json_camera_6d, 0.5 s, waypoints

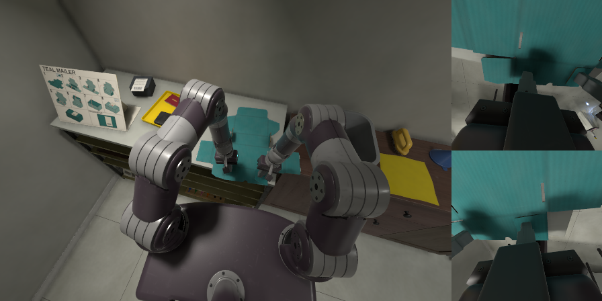R 167 113 866, -23 53 81, 96 26 10, 0. L 19 85 862, 15 59 79, 98 3 -21, 0. Base. Head 9 59. Camera 1671, 0 -52 -86
{"right": {"position": [0.167, 0.113, 0.866], "rotation": [0.156, -0.804, 0.574, 0.960, 0.260, 0.103], "gripper": 0.000}, "left": {"position": [0.019, 0.085, 0.862], "rotation": [0.148, -0.805, 0.575, 0.977, 0.030, -0.209], "gripper": 0.000}, "base": [0.000, 0.000, 0.000], "head": [0.152, 1.028]}

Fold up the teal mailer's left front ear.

{"right": {"position": [0.166, 0.115, 0.873], "rotation": [0.154, -0.802, 0.577, 0.960, 0.260, 0.104], "gripper": 0.000}, "left": {"position": [-0.079, 0.080, 0.881], "rotation": [0.147, -0.803, 0.577, 0.986, 0.166, -0.020], "gripper": 0.000}, "base": [0.000, 0.000, 0.000], "head": [0.152, 1.028]}
